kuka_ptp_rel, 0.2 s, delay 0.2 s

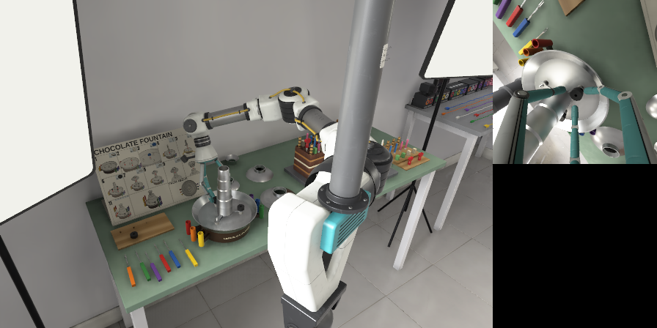R joints 94 35 -109 76 115 -89 110, 573 -230 104, -38 9 -92, 26 -94 -20, 43, tips 0 -28 199, 22 16 199, -24 14 199. Torso joints 391. Base. Camera -227 484 907, 57 -63 -52, -74 -67 1

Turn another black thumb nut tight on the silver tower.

PTP_REL {A1 0.66, A2 0.73, A3 -1.07, A4 0.56, A5 0.13, A6 0.43, A7 7.23}
GRIP(43.3)
